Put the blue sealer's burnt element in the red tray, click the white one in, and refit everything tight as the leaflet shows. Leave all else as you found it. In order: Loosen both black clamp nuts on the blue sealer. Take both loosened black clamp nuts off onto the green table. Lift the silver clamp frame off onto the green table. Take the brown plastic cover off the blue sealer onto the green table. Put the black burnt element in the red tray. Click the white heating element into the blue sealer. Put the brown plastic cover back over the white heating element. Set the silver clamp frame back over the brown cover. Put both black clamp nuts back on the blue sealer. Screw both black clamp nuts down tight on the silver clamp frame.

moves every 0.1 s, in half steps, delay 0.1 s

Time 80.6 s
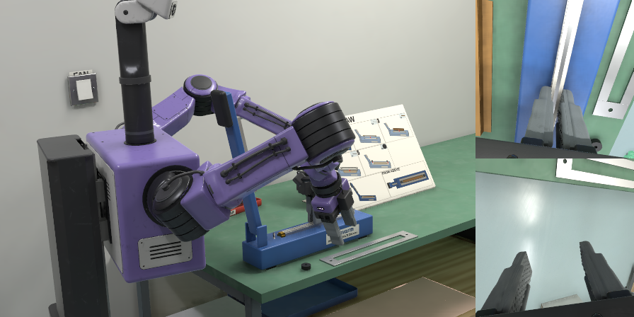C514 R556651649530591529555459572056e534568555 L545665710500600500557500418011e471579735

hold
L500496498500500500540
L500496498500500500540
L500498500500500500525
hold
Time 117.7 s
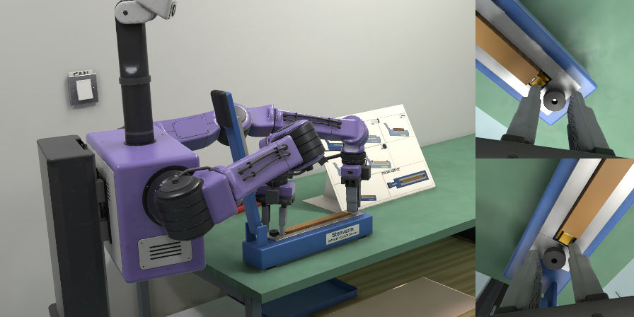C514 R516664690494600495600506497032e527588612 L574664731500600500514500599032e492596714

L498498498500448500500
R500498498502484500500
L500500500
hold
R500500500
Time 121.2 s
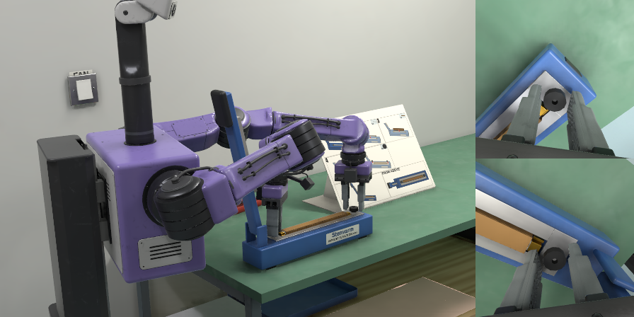C514 R516664690494600495497495400032e527587612 L574664731500600500599500487032e492598716

R500500500511350507500 L500498500500352500500
R500498500511350507500 L500500500498350500500
R500500500509352507500 L500500500498350500500
R500500500509352507500 L500500500498350502500
R498500500509352507500 L500500500500350502500
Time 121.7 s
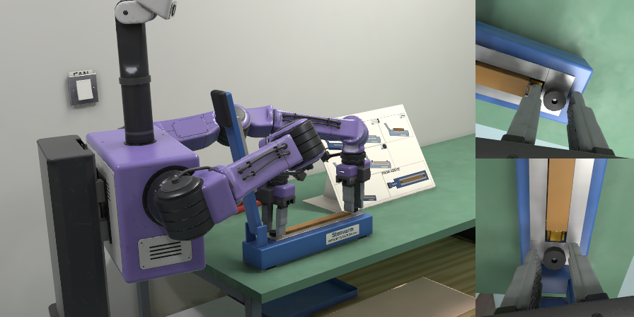C514 R516664690494600495589503454032e527587612 L574664730501600500555500583032e492596714

R498500500509358507500 L500498500500360502500
R500500498506400505500 L500498500500400500500
hold
hold
R500500500500496500500
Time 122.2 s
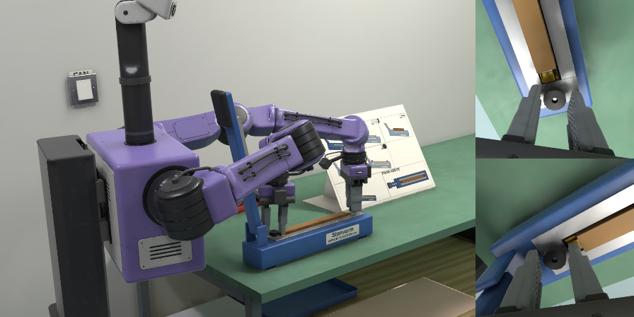C514 R516664689494600495596507528032e527587611 L574663731500600500481500598032e493596713

L498500500500500500500
hold
L500500500
hold
hold
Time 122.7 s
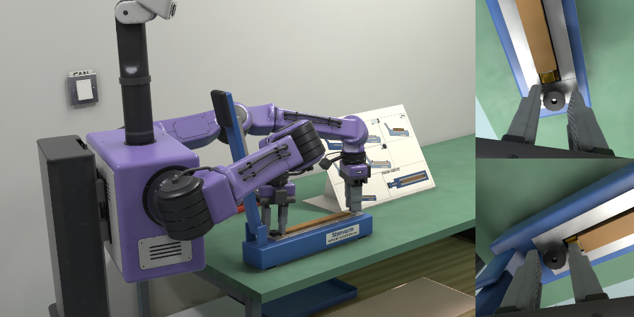C514 R516664689494600495595507529032e527587611 L574664731500600500481500598032e492595713

L500500498
hold
hold
R500500500498550498481 L500500500500550500481
R500500500494600497500e498494502 L500500500500600500500e497512506
R500500500491636493500 L500500500500636500500
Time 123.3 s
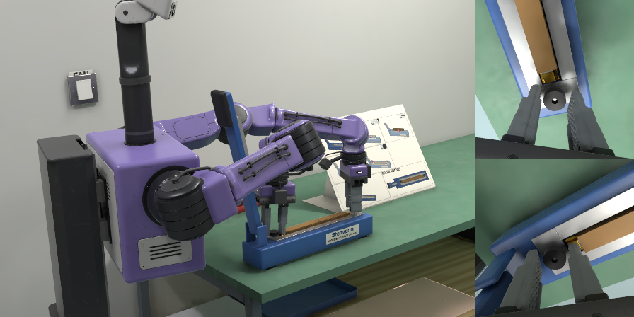C514 R516664690494600495599507515023e527587611 L574664730500600500495500600024e492596714

R500500500489646493500 L500500500500646500500
R500500500491648493500 L500500500500648500500
R500500500491650493500 L500500500500650498500
R500500500491650493500 L500500500500650498500
R500500500489650493500 L500500500500650498500
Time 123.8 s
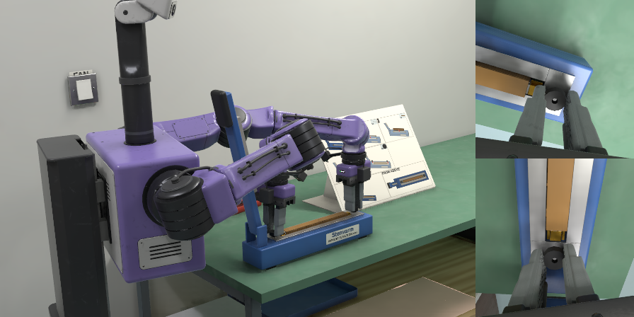C514 R516664690493600496559501419022e527587611 L574664730500600500587500550023e492598715

R500500500487648493500 L500500500500648498500
R500500498487648493500 L500500500500648498500
R500500498487648493500 L500500500500650498500e499510508
R500500498487650493500e493492507 L500500500500650498500
R500500498487650493500 L500500500500650498500
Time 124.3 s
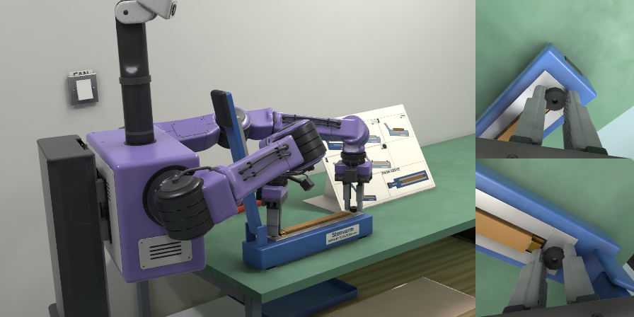C514 R516664690494600497463495407022e528587611 L574664730500600500589500453023e492599715

R500500498488642495500 L500500500500642498500
R500498498492600497500 L500500500500600498500
R500498498494552499500
hold
L500500500500504500500
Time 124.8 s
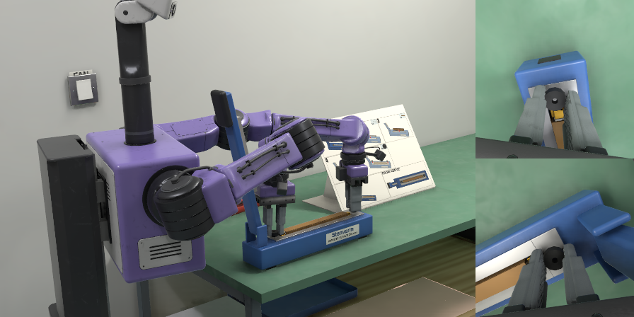C514 R516664690494600496405493469022e527586611 L574664730500600500521500402023e491600717

hold
hold
R500498498502450504515 L500500500500450500514
R500498498504400506510 L500500500500400500509
R500500498507364507500 L500500500500364500500
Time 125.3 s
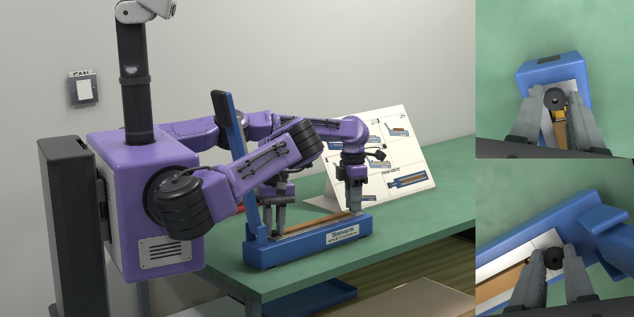C514 R516664690494600496410493457035e527586612 L574664731500600500533500406037e491599717

R500500500509354507500 L502500500500354500500e502500496
R500500500509352507500 L500498500500352500500
R500500500509352507500 L500500498498350500500
R500502500509352507500 L500500500500350500500
R500500500509350507500 L500500498500350500500
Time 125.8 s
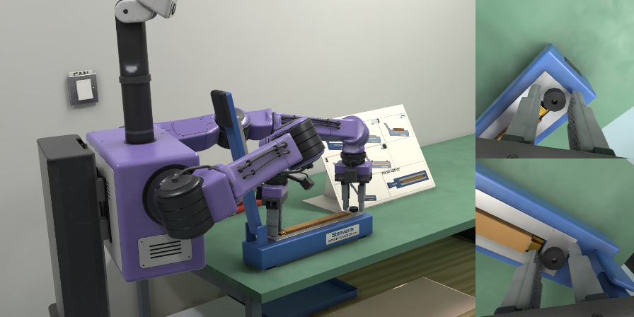C514 R516664690494600495486494401032e527586612 L574664731500600500597500475032e491599716

R500500500511350507500 L500498500500350500500
R500500500511350507500 L498500500498350500500
R500500500509352507500 L498498500498350500500
R500500500509352507500 L500500500498352502500
R498500500509352507500 L500500500500352502500
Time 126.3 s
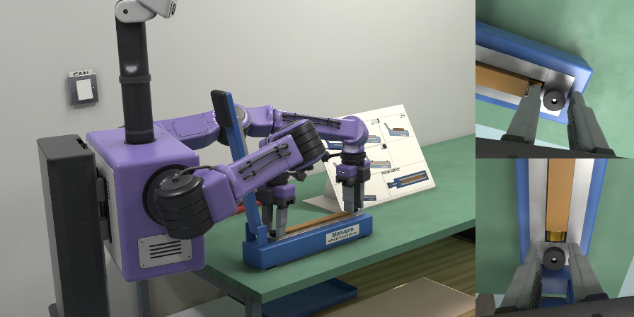C514 R516664690494600495589503454032e527587612 L574664730501600500555500584032e492596715

R500500498509358507500 L500500500500360502500e501504494
R500500500506400505500 L500498498500400500500
R500500500 L500500500500448500500
R498500502
R498500500500496500500
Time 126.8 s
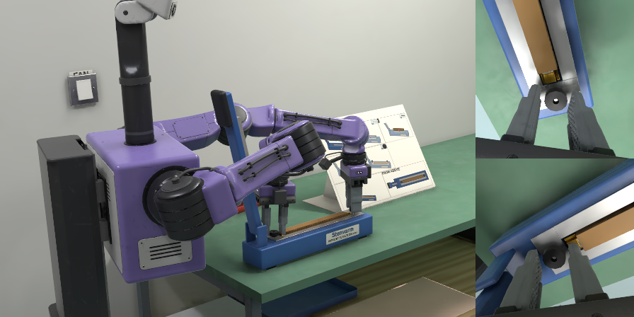C514 R516664689494600495596507528032e527588611 L574664730500600500481500598032e492596714

R500500500
hold
R500500500
R500500500500508500481 L498498500500508500481
R500500500498550498500e498494500 L500500500500550500500
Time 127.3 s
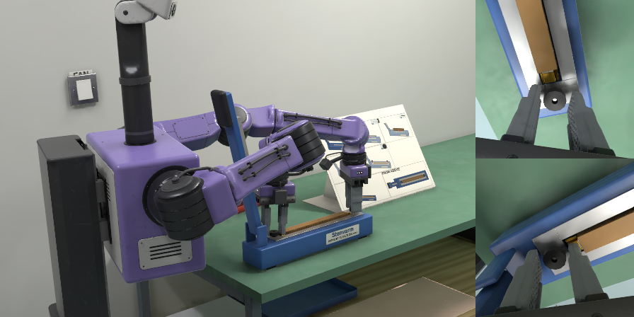C514 R516664690494600495595507529031e527588611 L574664730500600500481500598031e492596714

R500500500494598497500 L500500500500596500500
R500500500491632493500 L500500500500632500500
R500500500491644493500 L500498500500644500500
R500500500491648493500 L500498500500648500500
R500500500489648493500 L500498500500650498500
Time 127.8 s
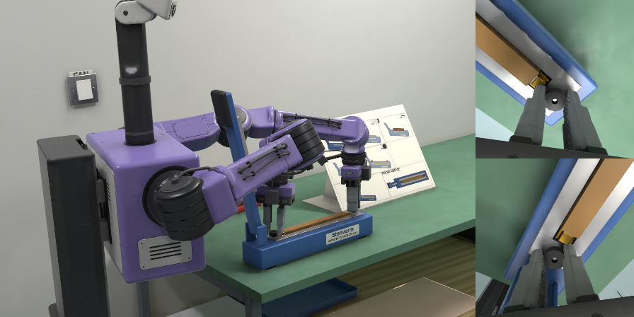C514 R516664690493600496588504453022e527587611 L574664730500600500556500583023e492598714

R500500500489650493500 L500498500500650498500
R500500500487650491500 L500498500500650500500
R500500500489650491500e494492504 L500500500500650500500
R500500498489648491500 L500500500500650500500
R500500498489648493500 L500498500500650498500
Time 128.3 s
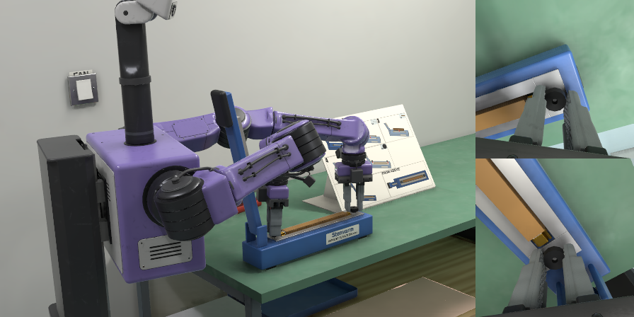C514 R516664690493600496507497400022e527587611 L574664730500600500600500496023e492598715

R500500498488650495500 L500498500500648498500e495508512
R500500498488650495500 L500498500500648498500
R500500498488642495500 L500498500500642498500
R500500498490600497500 L500498500500600500500
R500500498494552499500 L500498500500552500500
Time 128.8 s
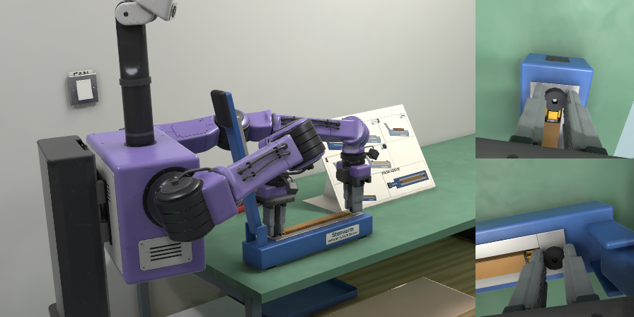C514 R516664690494600496410493458022e527587611 L574664730500600500532500405023e491600717

hold
hold
hold
R500500498502452504515 L500498500500450500514
R500500498504402506510 L500498500500400500509
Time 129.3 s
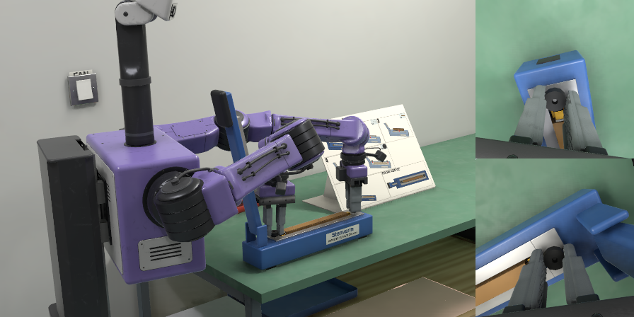C514 R516664690494600496405493470022e527587611 L574664730500600500519500402023e491600717

R502500500507364507500 L500500500500364500500
R500500500509354507500e498496504 L502502500500354500500
R498500500509352507500 L500500500500352500500e502494498
R498502500509350507500 L500500500500350500500
R498500500509350507500 L498500498498350500500
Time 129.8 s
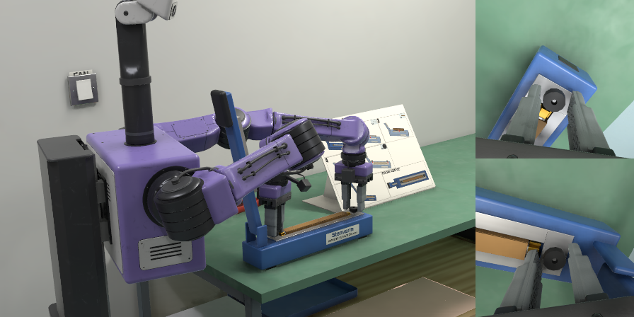C514 R516664689494600495464493407032e527587612 L574664731500600500589500455032e492599716

R500500500509350507500 L500500498500350500500
R500500500511350507500 L500500500500352500500
R500500500511352507500 L500498500500352500500
R500500500511352507500 L500498500500350500500e502498498
R500500500509352507500 L500500500498350500500
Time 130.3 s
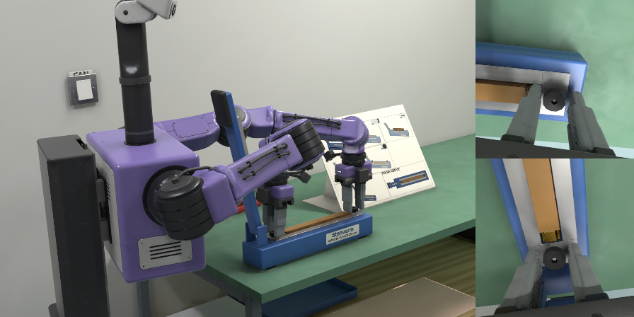C514 R516664690494600495576502435032e527587611 L574664730501600500572499569032e492596715

R500500500509350507500 L498500500498350500500
R500500500509358507500 L498500500498360500500
R494498504506400505500 L498500500500402502500
R491498509504446504500 L498500502500448500500
R487498515 L497500506
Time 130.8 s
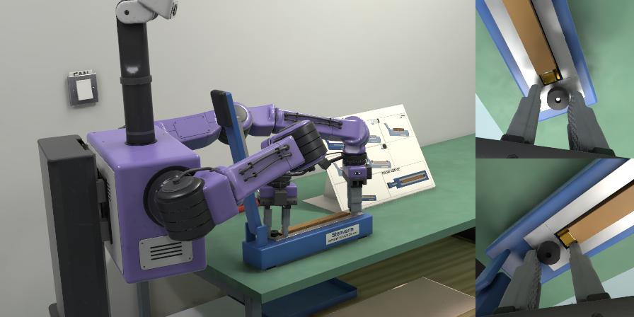C514 R518664687494600494597507524033e527587611 L574664729500600501485499599033e493596714

L495500506
R487498515504496502500
hold
R489498513504506502480 L498500504498508500481
R489498513502548500500 L498500502498550500500
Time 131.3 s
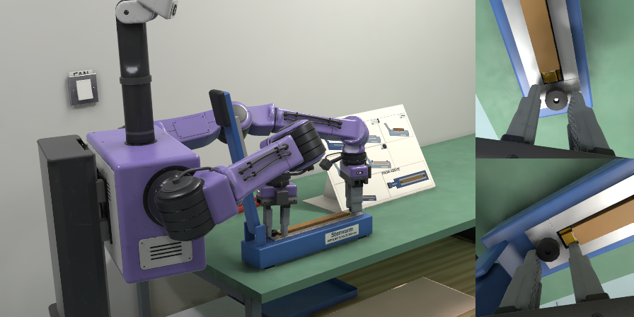C514 R517664688495600494596507528033e527587612 L574664730500600500481500598032e492595714

R491498513498594496500 L500502500498598500500
R501498514496632494500e498498500 L500502502500634500500
R505498514495646492500 L500502502500646500500
R509498513495652490500 L500502502500650500500
R513500511495652488500 L500502502500652500500
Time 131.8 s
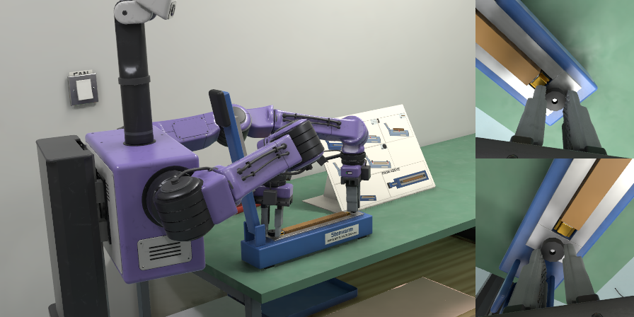C514 R514664688493600493593504464022e527587612 L574664730501600500546500589022e492597714

R517500509493654487500 L500502502500652500500
R523500506491654487500 L500502500502652502500
R524500502489654487500 L500502500502650502500
R526500498489654487500 L500502500502650500500e495510512
R526500494487654487500 L500500500502652500500
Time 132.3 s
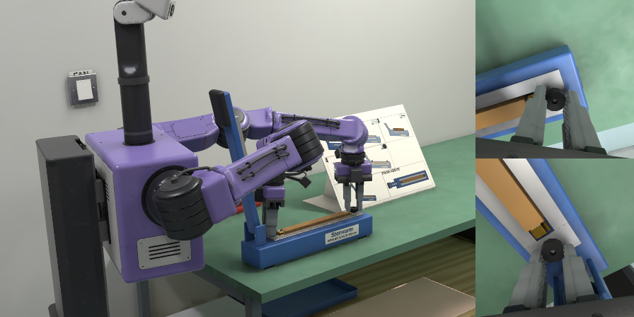C514 R513664690491600496498496400022e527588611 L574664731501600500599499486022e492599715

R522500494487654487500e496490500 L500500500502652500500
R517500493485654489500e492486505 L500500498502652500500
R513498491485646491500e492486505 L500500498500642500500
R511500489488604495500e496498504 L500500500500600500500
R507500485492556497500e498498502 L500500500500552500500
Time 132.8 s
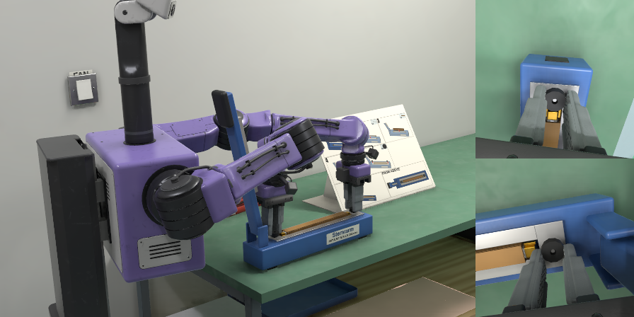C514 R515664691494600498410493456022e527586612 L574664731501600500533499406022e491600717

R505500486494522499500
R503500486 L500500500502506500500
R501500486494504500500
hold
hold
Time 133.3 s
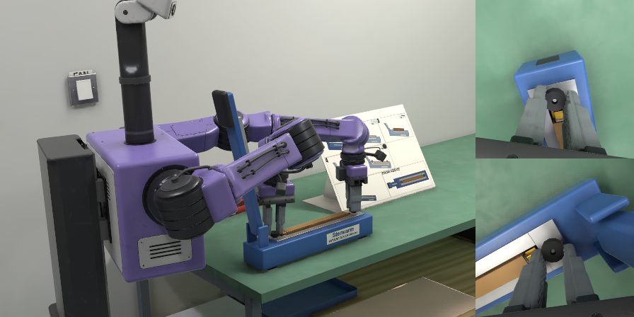C514 R516664691494600497405494470022e527586612 L574664730500600499519499402022e491600717

R500498496500500500500 L500498496500500500500
hold
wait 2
R500498498500500500500 L500498498
hold
hold
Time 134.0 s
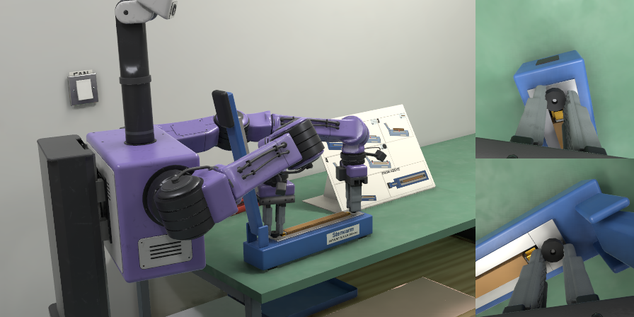C514 R516664691494600498405494469022e527587612 L574664730500600499519499402022e491600717

hold
R500498496498494500514 L500498498500492500515
R499500492498454502510 L500500498500450500510
R501500488500406504500 L500500500500402502500
R501502490505370508500 L500502502500368502500
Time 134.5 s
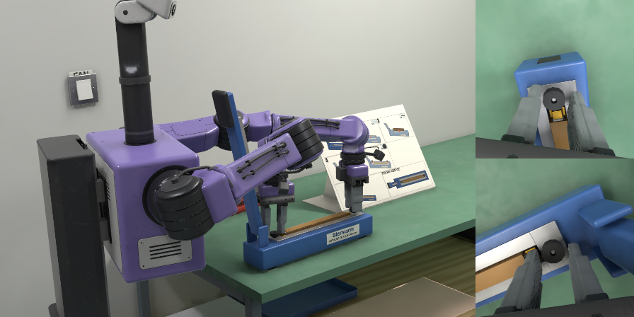C514 R516664690494600496415493448032e526587612 L574664730500600499543499410032e491600717

R501502494507356507500 L500502502500354502500
R500502498509352507500 L500500500500352500500
R498502502509350507500 L498500500500350500500
R496502502509350507500 L498500502500350500500
R498502502509350507500 L498500502500350502500e501498494
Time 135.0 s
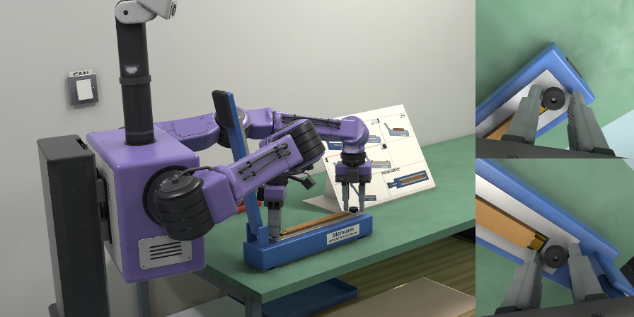C514 R516664690494600495508495400032e527587612 L574664730501600500600499498032e491598716

R500500500511352507500 L500498500500352502500
R500498498511352507500 L500500498500352502500
R500498500511352507500 L500500500500350500500
R500500500509350507500 L500500500500350500500
R500500500509350507500 L500500500500350500500
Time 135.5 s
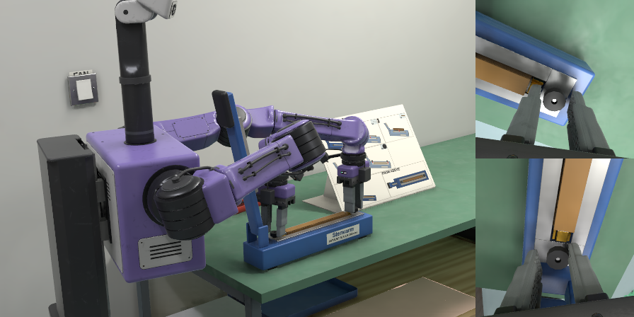C514 R515664689494600495593504463032e527587611 L574664731500600500545500589032e492596714

R504500504511358507500 L500500500498360500500
R503500512508400505500 L500502504498400500500
R499500516506446503500 L499502506498448500500
hold
hold
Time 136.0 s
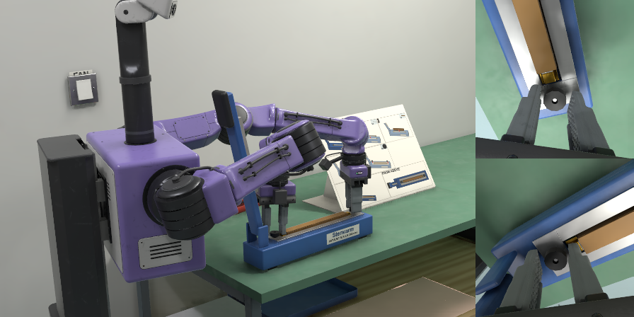C514 R516664690494600495596507529032e527587611 L574664731500600500481500598032e492595713

hold
R498502500498538498481 L500500500500540500481
R498502500494578497500e496494502 L500500500500578500500e497510506
R498502498492606497500 L500500500500606500500
R496502498492616495500 L500500500500614500500
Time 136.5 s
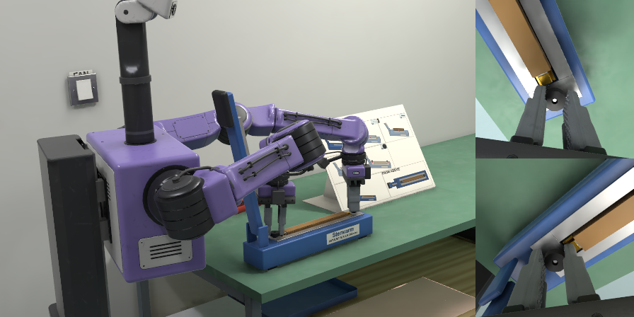C514 R516664690494600496600506495023e527587612 L574664730500600500516500599022e492596714

R494500499492618495500 L500500500500616500500
R494500499492618495500 L500500500500616498500
R492500499492618497500 L500500500500616498500
R492500499492612497500 L500500500500610498500
R492500501494580499500 L500500500500578498500
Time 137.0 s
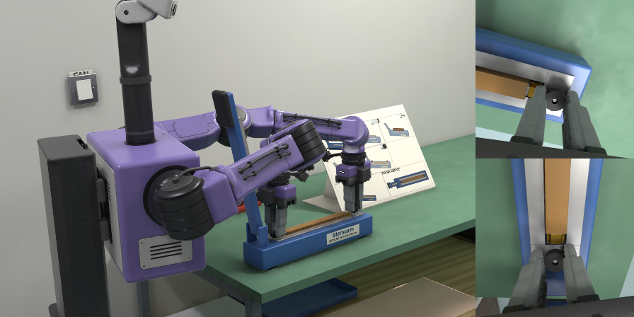C514 R517664689494600496561500421023e527587611 L574664731500600500585500552022e492597715

hold
R492500503498516500500 L500500500500514498500
hold
hold
R490498503498534500500 L500500500500532498500
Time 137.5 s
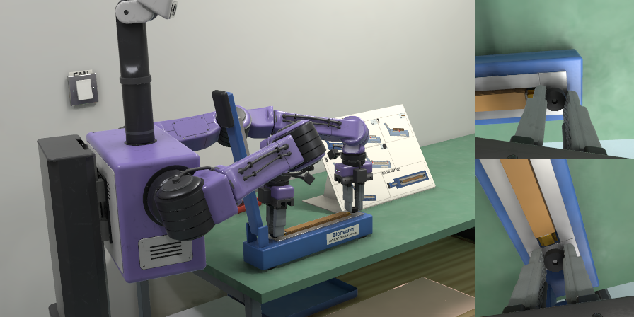C514 R517664689494600495546498411023e527587611 L574664731500600500593500536022e492597715

R492498503496566498500 L500500500500566498500
R492498503496590496500 L500500500500590498500
R490498503494598497500e496496502 L500500500498596500500
R498500502500496500500 L498500502500496500500
hold
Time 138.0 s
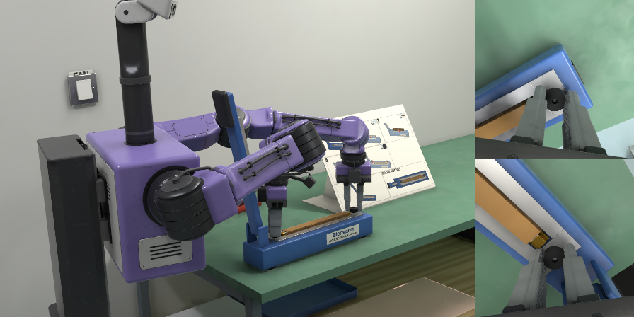C514 R516664689494600495504495400023e527587611 L574664731500600500600500491022e492598715

hold
hold
hold
L498500502500532500500
L498500500500564500500
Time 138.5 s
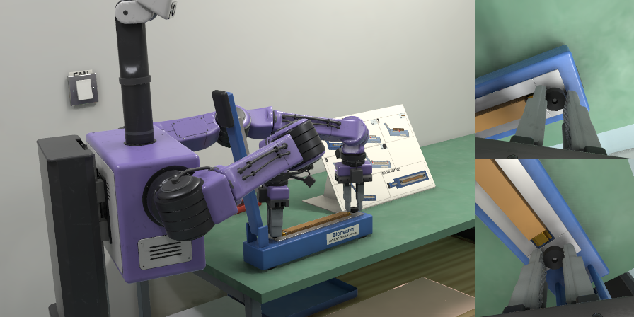C514 R516664689494600495522496402022e527587611 L574664730500600500600500505022e492598715

L498500500500590502500
L498500500500594502500
L498500500500578502500
L498500502498558502500
L498500502500542500500
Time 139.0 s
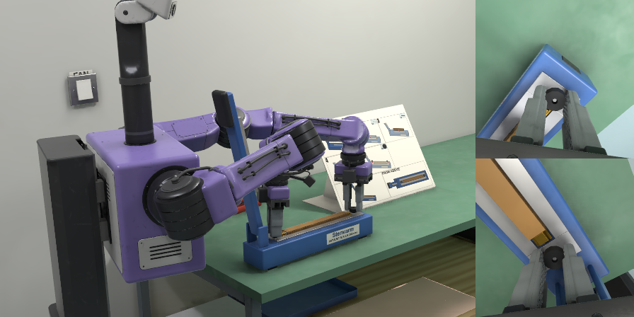C514 R516664689494600495522496402022e527587611 L574664730500600500586500449022e492598715

L498500502500536500500
L498500502500536500500
L498500502500534500500
L498500500500524500500
R500500502500500500500 L500500502500500500500
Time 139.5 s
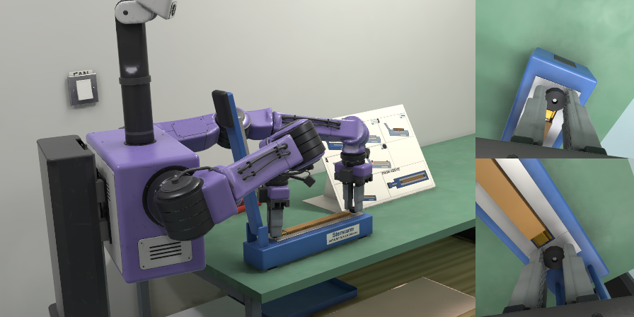C514 R516664689494600495522497402022e527587611 L574664730500600500572500431022e491598716

hold
hold
hold
L500500502500496500500
R500500502500500500515
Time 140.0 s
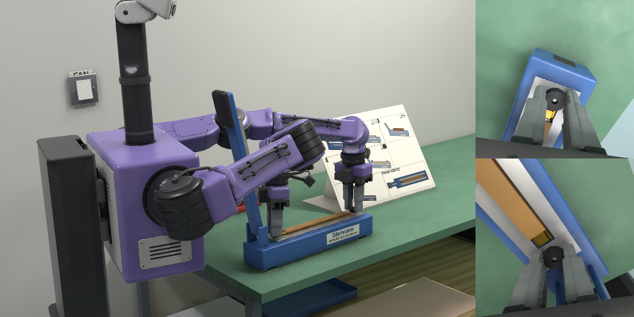C514 R516664689494600495522497403022e527587611 L574664731500600500574500432022e492599716

R500498502502476502510
R502496502504442504500
R502494500506414505500
R502496500506404505500
R500498500504424504500
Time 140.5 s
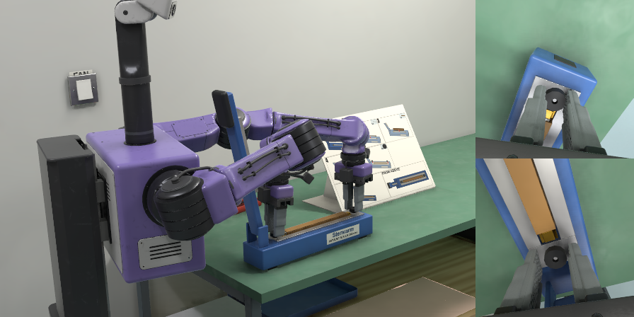C514 R516664689493600496560501420032e528587611 L574664731500600500574500433022e492599716

R500500500502456502500
hold
hold
hold
R500500500500500500481
